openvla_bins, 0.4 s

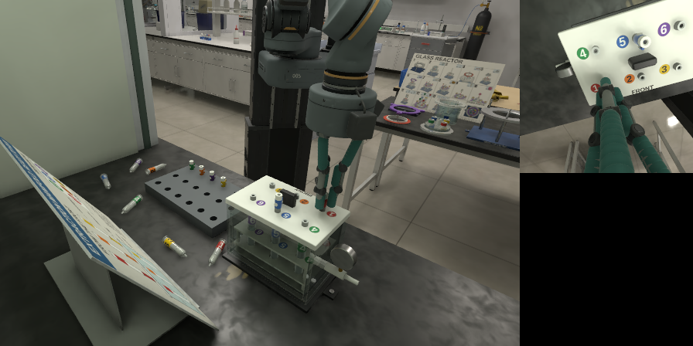R 116 47 570, -5 88 48, -98 -14 16, 11. Camera 485, 5 -88 -48

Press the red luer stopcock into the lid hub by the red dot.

128 126 127 128 128 128 0
